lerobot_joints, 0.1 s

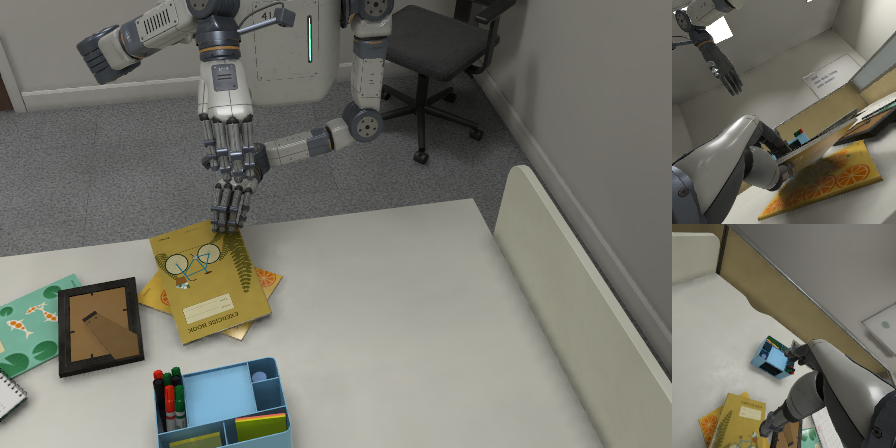R joints 99 35 -63 92 -113 100 -131, 515 -127 1142, 0 0 -100, 100 0 0, 96, tips 15 -12 123, 21 106 124, 4 106 125, -13 107 122, -28 104 102. L joints 12 0 -85 81 -89 -64 102, 348 -185 828, 80 -32 -51, -47 18 -86, 7, tips 16 -33 124, 21 -57 126, 5 -55 124, -12 -52 122, -28 -53 109. Torso joints 554. Camera 1342 -150 1760, -71 15 -69, 19 98 1
{"right_j1.pos": 98.9, "right_j2.pos": 35.0, "right_j3.pos": -63.1, "right_j4.pos": 91.6, "right_j5.pos": -112.7, "right_j6.pos": 99.7, "right_j7.pos": -130.8, "right_grip.pos": 100, "right_thumb_x.pos": 14.9, "right_thumb_y.pos": -12.0, "right_thumb_z.pos": 123.1, "right_index_x.pos": 21.1, "right_index_y.pos": 105.6, "right_index_z.pos": 124.2, "right_middle_x.pos": 3.9, "right_middle_y.pos": 106.3, "right_middle_z.pos": 125.3, "right_ring_x.pos": -12.6, "right_ring_y.pos": 106.7, "right_ring_z.pos": 121.6, "right_little_x.pos": -28.2, "right_little_y.pos": 104.3, "right_little_z.pos": 102.2, "left_j1.pos": 11.8, "left_j2.pos": -0.2, "left_j3.pos": -85.5, "left_j4.pos": 81.3, "left_j5.pos": -89.2, "left_j6.pos": -63.6, "left_j7.pos": 102.0, "left_grip.pos": 8, "left_thumb_x.pos": 15.6, "left_thumb_y.pos": -33.4, "left_thumb_z.pos": 123.6, "left_index_x.pos": 20.6, "left_index_y.pos": -56.5, "left_index_z.pos": 125.6, "left_middle_x.pos": 4.6, "left_middle_y.pos": -54.8, "left_middle_z.pos": 124.1, "left_ring_x.pos": -12.1, "left_ring_y.pos": -52.0, "left_ring_z.pos": 121.5, "left_little_x.pos": -28.0, "left_little_y.pos": -52.9, "left_little_z.pos": 109.1, "t1.pos": 553.7}

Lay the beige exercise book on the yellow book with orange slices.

{"right_j1.pos": 99.0, "right_j2.pos": 35.0, "right_j3.pos": -63.1, "right_j4.pos": 91.4, "right_j5.pos": -112.7, "right_j6.pos": 99.7, "right_j7.pos": -130.9, "right_grip.pos": 100, "right_thumb_x.pos": 14.9, "right_thumb_y.pos": -12.0, "right_thumb_z.pos": 123.1, "right_index_x.pos": 21.1, "right_index_y.pos": 105.6, "right_index_z.pos": 124.3, "right_middle_x.pos": 3.9, "right_middle_y.pos": 106.3, "right_middle_z.pos": 125.3, "right_ring_x.pos": -12.6, "right_ring_y.pos": 106.7, "right_ring_z.pos": 121.6, "right_little_x.pos": -28.2, "right_little_y.pos": 104.3, "right_little_z.pos": 102.2, "left_j1.pos": 11.7, "left_j2.pos": -0.4, "left_j3.pos": -84.8, "left_j4.pos": 83.8, "left_j5.pos": -81.8, "left_j6.pos": -62.3, "left_j7.pos": 96.1, "left_grip.pos": 18, "left_thumb_x.pos": 15.6, "left_thumb_y.pos": -29.4, "left_thumb_z.pos": 123.6, "left_index_x.pos": 20.6, "left_index_y.pos": -65.5, "left_index_z.pos": 125.6, "left_middle_x.pos": 4.6, "left_middle_y.pos": -62.8, "left_middle_z.pos": 125.1, "left_ring_x.pos": -13.1, "left_ring_y.pos": -67.0, "left_ring_z.pos": 122.5, "left_little_x.pos": -28.0, "left_little_y.pos": -61.9, "left_little_z.pos": 109.1, "t1.pos": 553.2}
